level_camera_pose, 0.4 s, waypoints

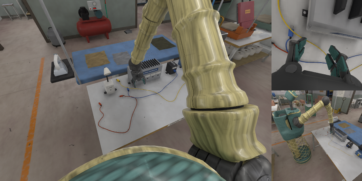R 26 655 696, 14 97 22, 94 -20 29, 72. Base. Head -26 47. Camera 738, 0 73 68, 100 0 0
R507664424514597522594480529072 B500500500 E500500

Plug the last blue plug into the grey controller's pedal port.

R485668417495599516596500527072
